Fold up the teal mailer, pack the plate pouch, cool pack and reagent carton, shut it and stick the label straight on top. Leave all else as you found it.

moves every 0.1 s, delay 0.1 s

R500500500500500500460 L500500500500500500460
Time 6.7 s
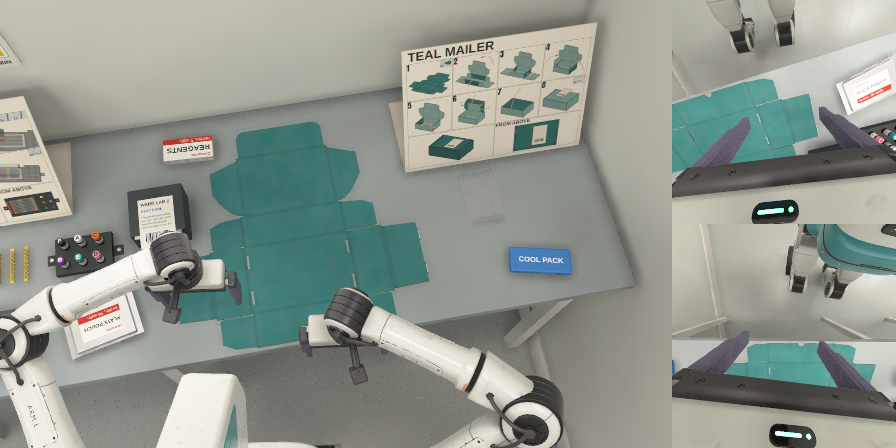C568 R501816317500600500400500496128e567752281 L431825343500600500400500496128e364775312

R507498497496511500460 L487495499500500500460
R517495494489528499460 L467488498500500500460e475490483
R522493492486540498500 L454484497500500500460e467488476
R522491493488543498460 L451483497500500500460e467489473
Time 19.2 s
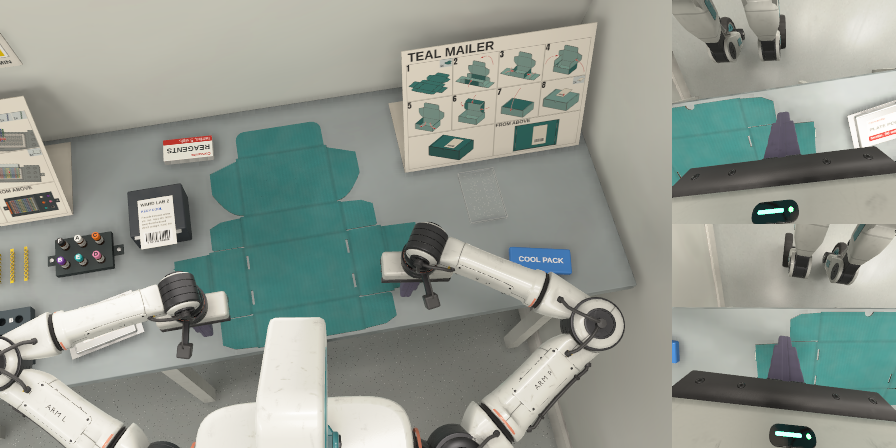C568 R532840352497600499400497491000e602775319 L430843332500600500402500482000e362771302

R500504499501496499500
R500501500
hold
hold
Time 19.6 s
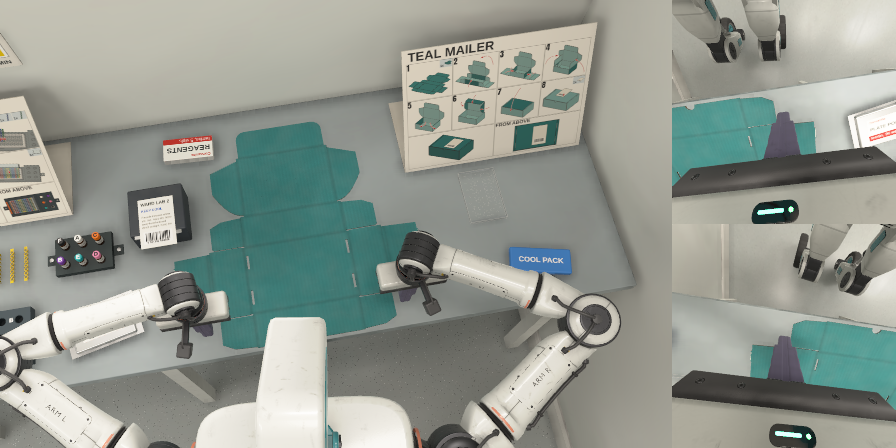C568 R532843351500600500402500482000e601775320 L430843332500600500402500482000e362771302

R501517500 L501517501
R502533501 L502534501
R501533501 L502533500
R499523500 L502522500501499500500
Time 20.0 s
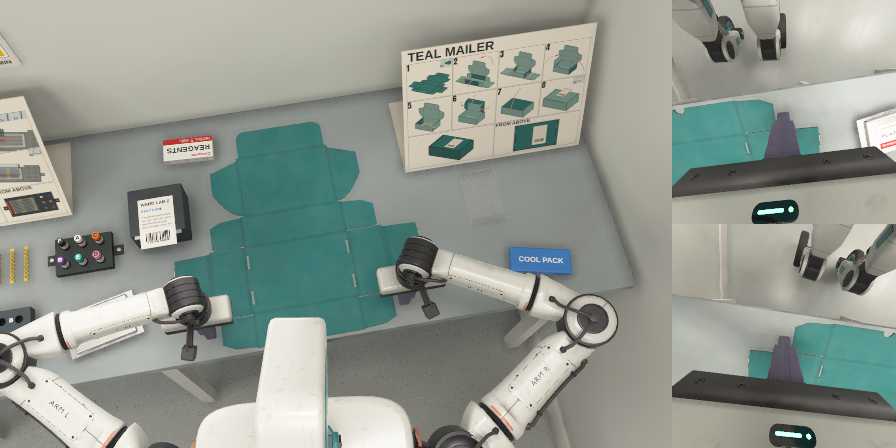C568 R533852351500600500402500482000e601779321 L431853332500600499402500482000e362775303

R494511498 L506511501
R490503498 L510503502500500500500
R491501498 L509501502
R494500499 L505499502
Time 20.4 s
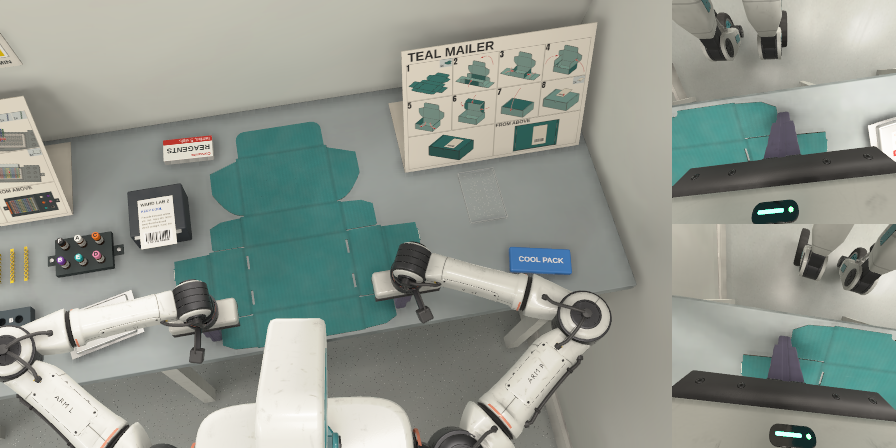C568 R530856351501600500402501482000e600781323 L433856332499600500402499482000e364777306

R496496499 L503495501
R495491499 L504490501
R494486499499500503500 L506486501501500497500
R492484499499500506500 L507484502502500494500
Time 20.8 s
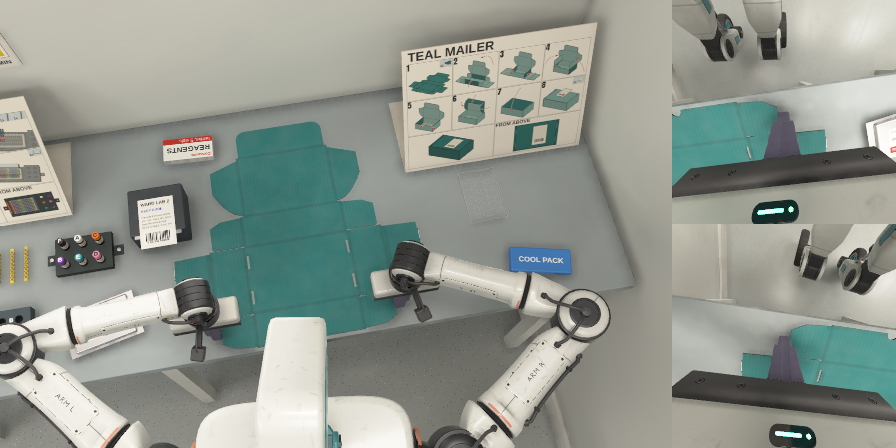C568 R530854351501600500402501482000e599780323 L433854332499600499402499482000e364776307

R489483498498499510500 L510483503502500490500
R486483497498499514500 L513483503503500486500e487500480
R481485497497500516500 L518485504503500483500
R477489496497500517500e510504489 L522489504503500483500
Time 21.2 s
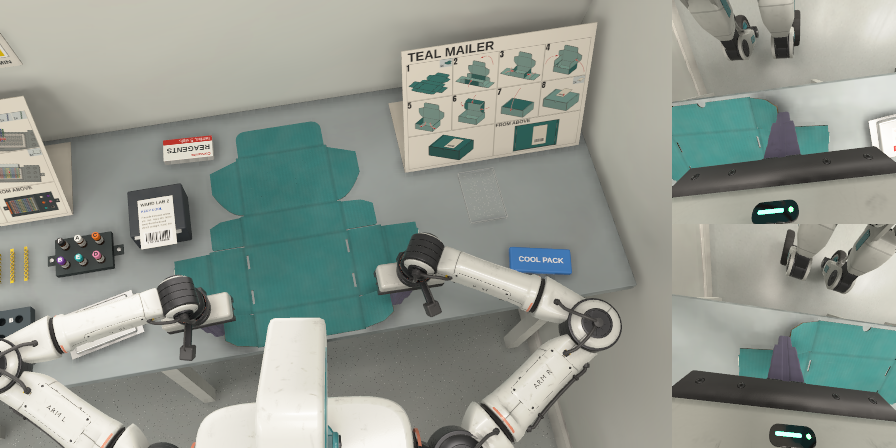C568 R527846350487599498402487482000e603780319 L436847333513599502403513481000e361775301

R473494495497500516500e506503493 L526493505503500484500
R475495496498500513500 L525494505503500488500
R474496495499500508500 L526496504502500493500
R473499495 L527500505500500497500
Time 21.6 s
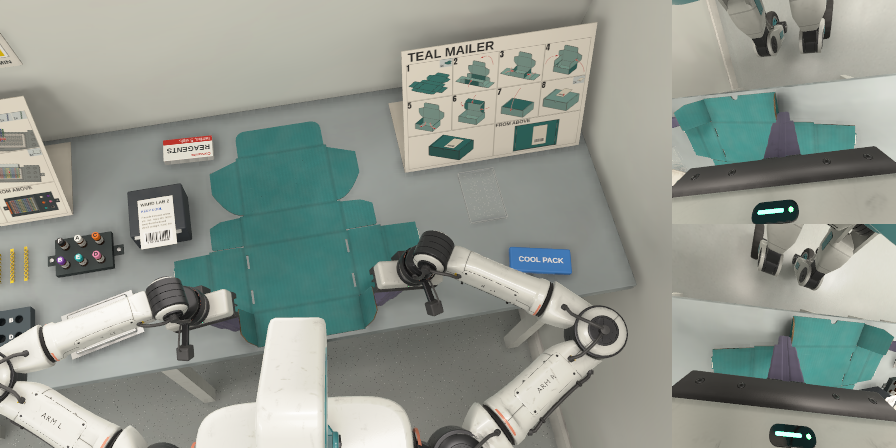C568 R517844348467594494407467483000e605781317 L447843335532594506407533483000e357778297

R472504496 L528505506
R473510496 L527510506
R476516495 L524515504e517500522
R480520496 L520519503e516503519
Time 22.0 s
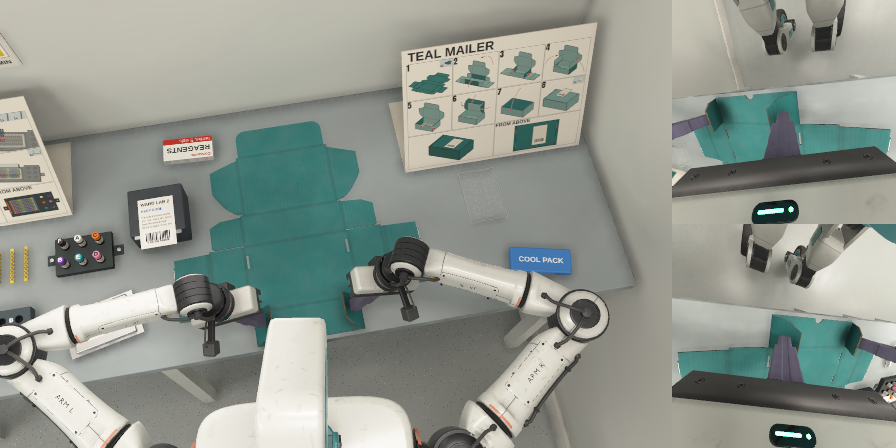C568 R503847346467594494407466483000e597782325 L460847338533594506408534483000e366777310

R486519497 L514519503e510505513
R491515498 L509516502
R496508499 L504508501
R500500500 L500500499
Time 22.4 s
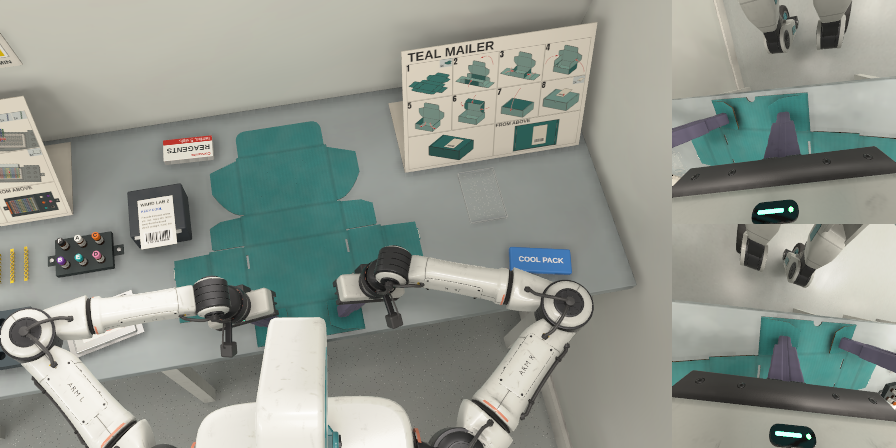C568 R499853345467594494407466483000e594784328 L464853338533594506408534483000e370779314

R511484502 L489484498
R524469505500500499500 L475469496500500501500
R537468506501499494500e516484483 L462468493499500506500
R545476511502499489500e511482486 L454477494498500511500
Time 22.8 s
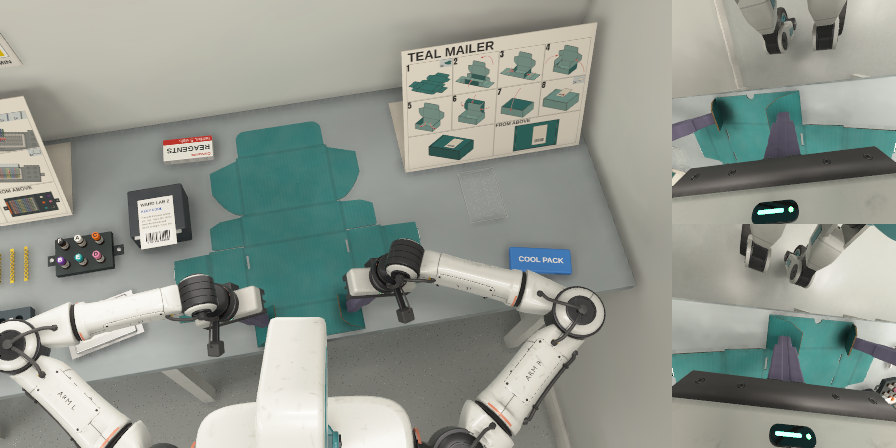C568 R506845346468595494407467483000e597782325 L457845337532595506407533482000e366777309

R539487527502500488500 L455486511498500512500
R528494543501500489500 L460494530498500511500
R518500551501500490500 L466500542497501510500e510493511
R511502553502500491500 L471502547498501509500
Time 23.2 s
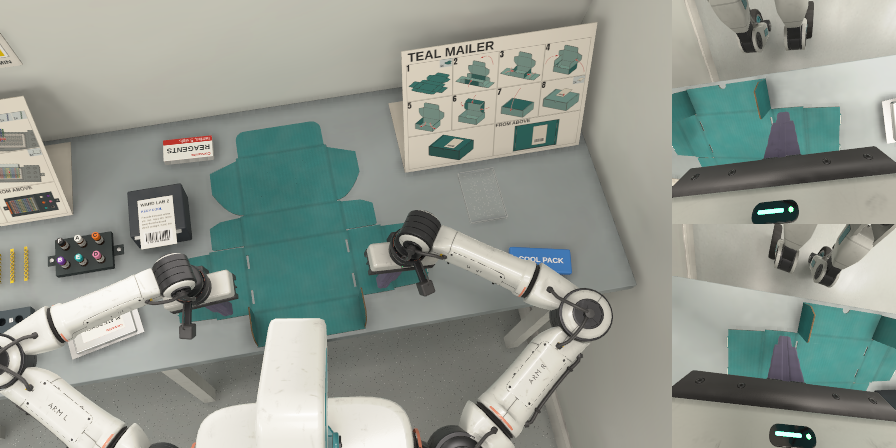C568 R521840360483599496403483482000e598777323 L439840344517599503403517482000e362773303

R506504554502500492500 L475502549499500508500
R504506555502500493500 L478505550499499507500
R502507555502500494500e464499522 L479507551500500506500
R501510554502500494500e460500521 L480510549500500506500
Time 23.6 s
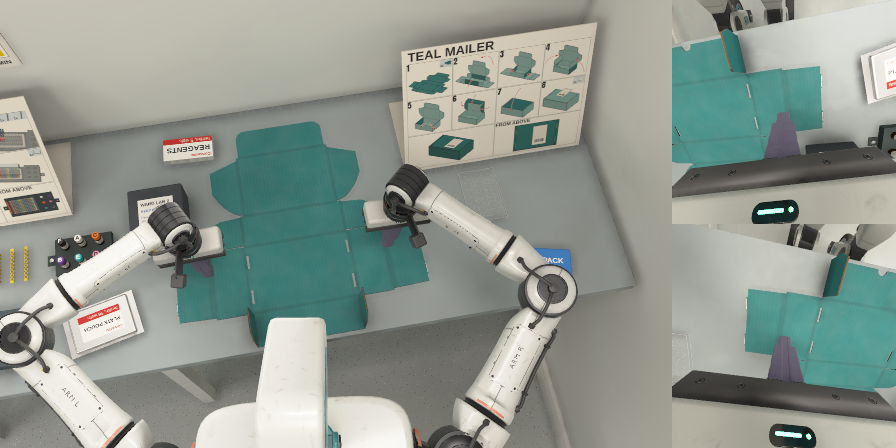C568 R524842386495600498402495481000e581776335 L427842368505600500402505482000e371773314

R500521546502500495500 L484521542501500505500
R499532535 L489531533501500504500
R499524520 L494523519
R500509507502500499500
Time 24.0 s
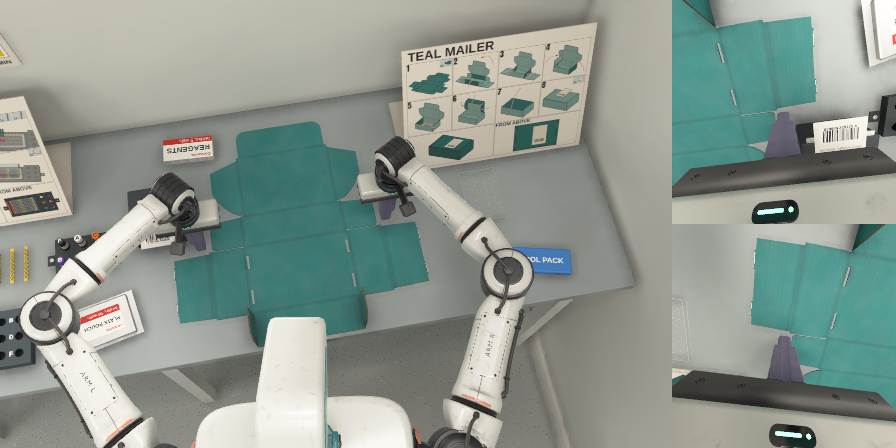C568 R523851400499600498402499481000e570779341 L422851382500600499402500482000e378776320

L500500500
hold
R500502501 L500503501
R499511500 L501511502
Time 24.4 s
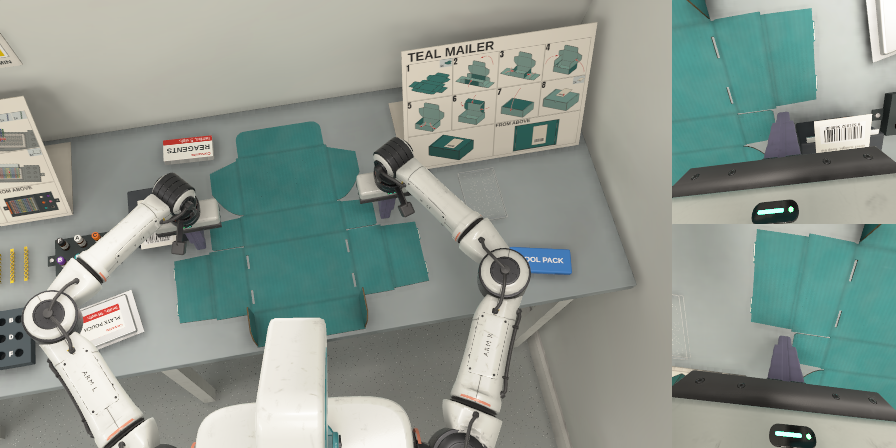C568 R523852401500600500402500481000e569780341 L421851382500600500402500482000e378777321

R497518500 L502518502
R493514500 L506514502
R490504499 L510504502
R491502498 L509501502
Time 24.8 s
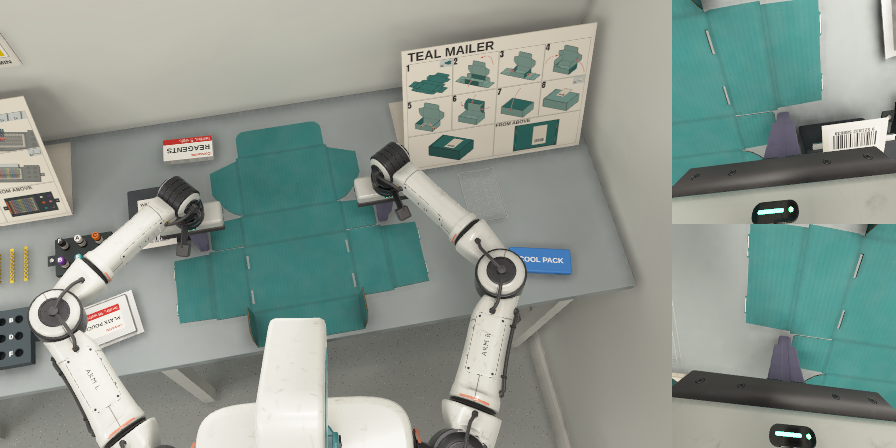C568 R522856401500600501402501482000e568783342 L423856383499600500402500482000e379779322

R495500499 L505499501
R495496499499500501500 L504495501
R495491499 L504490501
R494486499500500503500 L506486501501501497500
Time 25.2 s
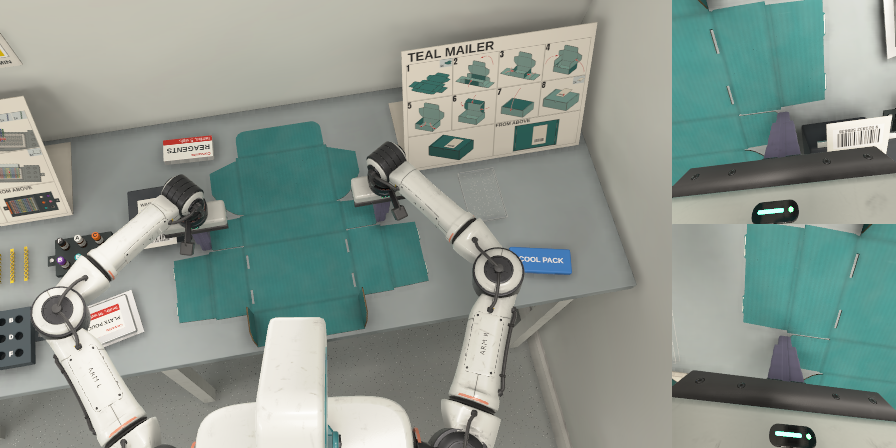C568 R521854401501600500402501482000e567782342 L424855383499600500402499481000e381778323

R492484499499500506500 L508484501501501494500
R489483498498500510500 L511483502502500490500e492494493
R486484497498499513500 L514483502502500486500
R481486497497499516500 L519485503503500484500
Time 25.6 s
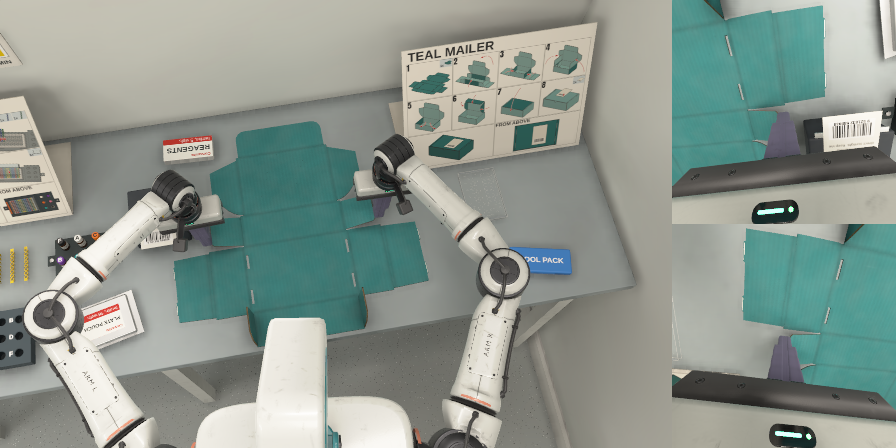C568 R519848401492600498402492483000e568781341 L426849384508600502402508482000e379777321

R476489496497499517500 L523489504503500483500
R472493495497500516500 L527493504502501484500
R475496496498500512500 L525496505502500488500
R474497495499500508500 L526496505502500493500
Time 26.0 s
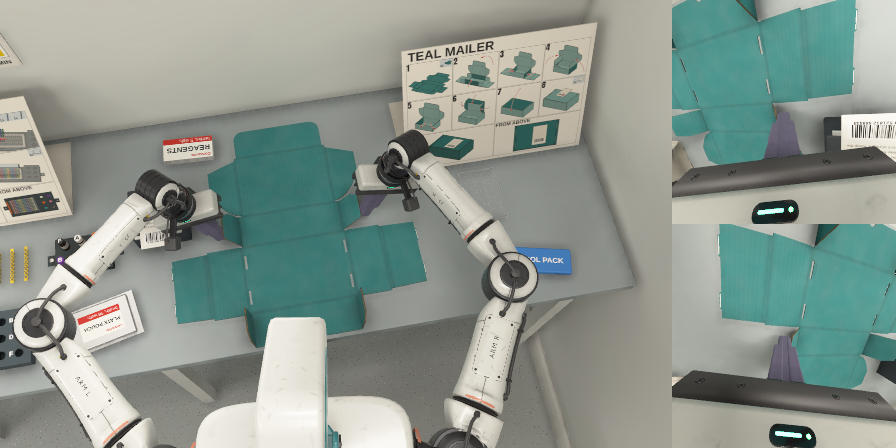C568 R509844399469595494407468483000e572784341 L436844386531595506407532483000e375780318

R472499495 L527499504
R471505495 L528505505
R473510495 L527510505
R476516496 L524516504
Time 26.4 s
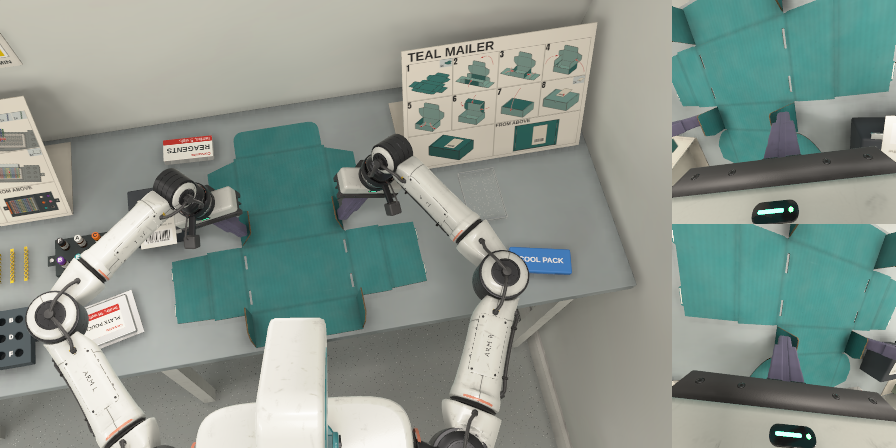C568 R497845396466594494408466483000e567785342 L448845388533594506407534483000e381781323

R480520497e489505503 L520519503
R486520498 L514519503
R492515499 L509516502
R496509499 L505509501
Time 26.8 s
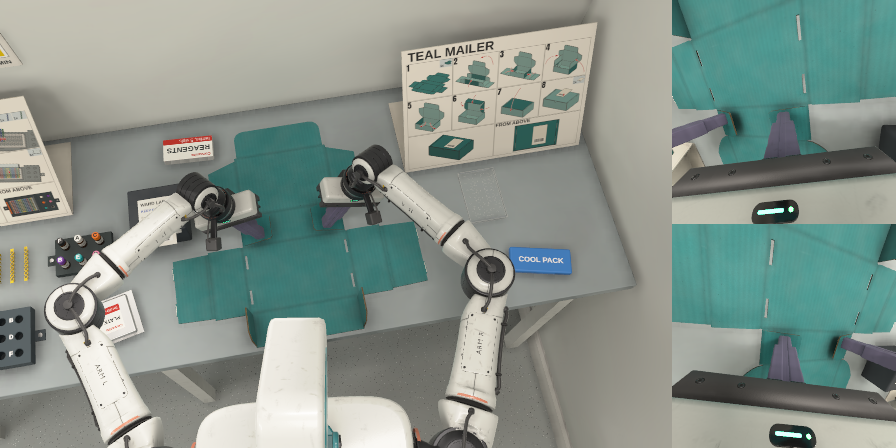C568 R490853395466594494408466483000e563787343 L454852389533594506407534483000e384784326

R500500500 L500500500
R511484502 L490484498e492489494
R524469504500500499500 L476469496
R538467506501500494500 L462467493499500505500
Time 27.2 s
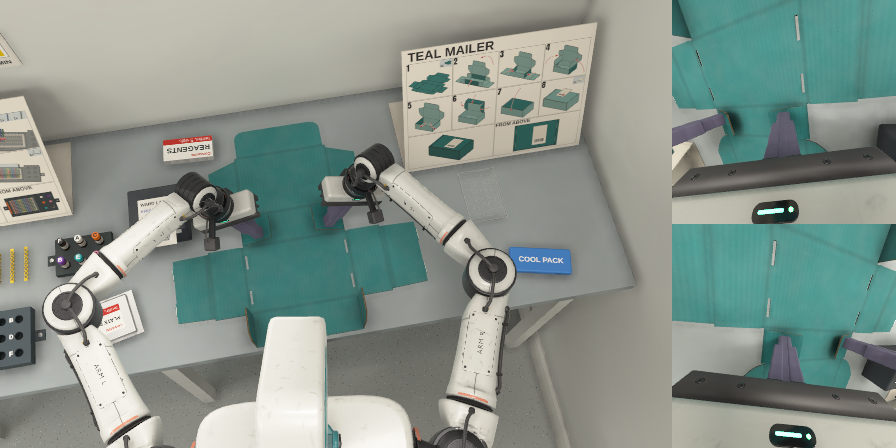C568 R493849396466594494407466483000e564787343 L452849388533594506407534483000e384783326

R542476503501500491500 L454477489498500511500
R527489481500500499500 L453489478497500512500
R503499457498500509500 L455497466497500511500
R478505453498500509500 L457500461498500511500
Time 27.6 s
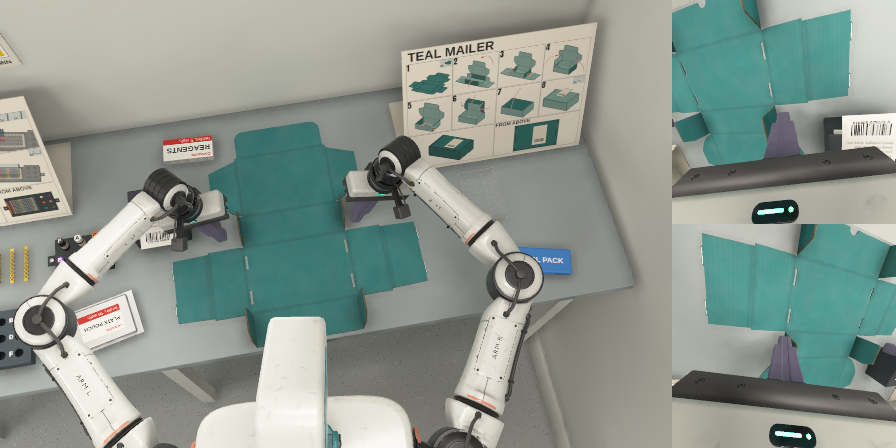C568 R506841391470595495406469483000e573781340 L433841381520598504404521482000e376776319

R458507462499500505500 L457503460498500511500e474492471
R448510468 L457507461497500511500e476495471
R448513471 L459512463497500510500
R452522476e472503512 L467527470498500508500
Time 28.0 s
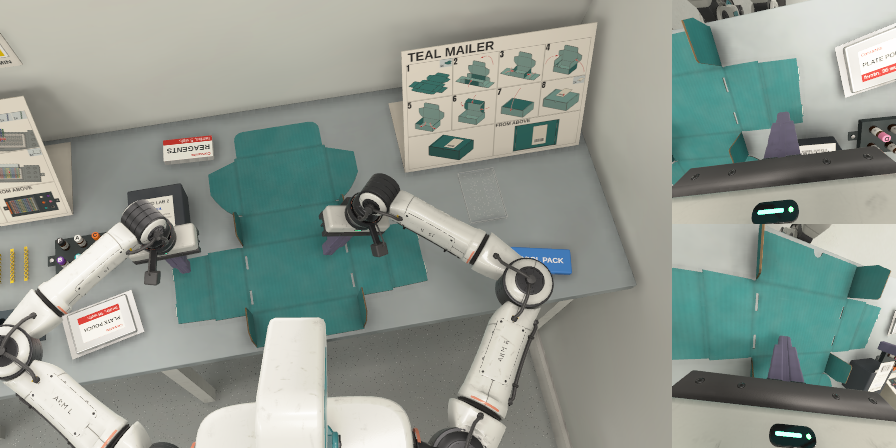C568 R489844375464593494409463483000e578783338 L414842363504600501402505482000e364774306

R458530481 L476539478498500506500
R475528489 L487528488499500504500
R492520497
R500509500
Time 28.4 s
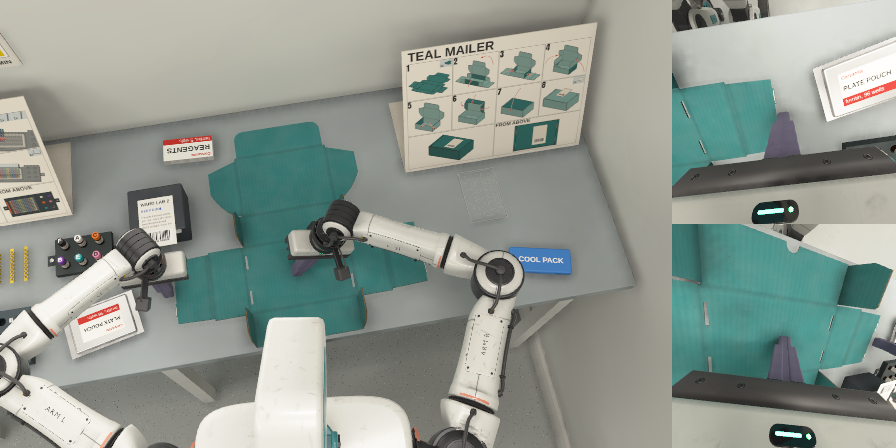C568 R474855368464593494409463483000e567786342 L405854355497600500402497482000e359778299

R501509500 L500501501499500500500
hold
hold
hold
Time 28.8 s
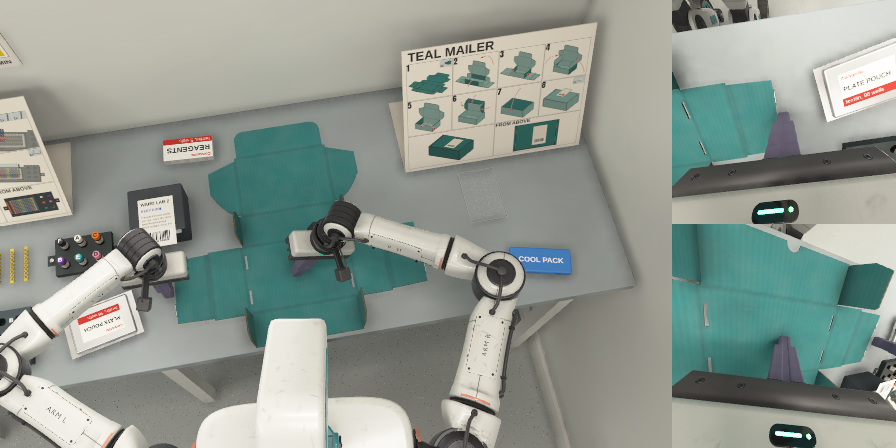C568 R474855368463593494409462483000e568787342 L406854355497600499402497482000e359778299

hold
hold
L500500502
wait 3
L498505501
L497509501
